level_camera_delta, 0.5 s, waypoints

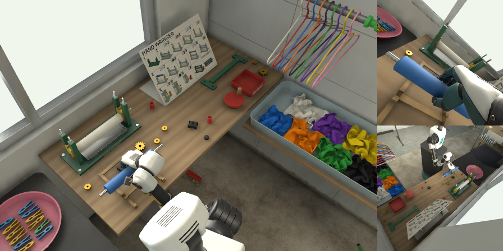R -236 1184 707, -10 99 9, -74 -14 66, 36, tips 16 21 124, 21 72 125, 4 72 125, -13 73 121, -27 71 109. Base. Camera 1255, 0 78 62, 100 0 0

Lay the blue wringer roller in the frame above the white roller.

R460440564501495504485t499528492i500487497m500493498r500497499l500499500 B500500500
